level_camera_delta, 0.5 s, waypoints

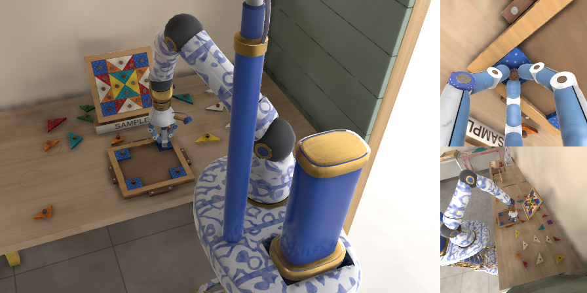R -150 1075 1223, 0 100 0, -74 0 -67, 11, tips 0 -14 146, 13 7 147, -10 6 147. Base. Camera 1107, 3 67 74, 100 -4 0

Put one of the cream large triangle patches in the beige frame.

R500480502500500500520t500491500i508505500m489506500 B500500500
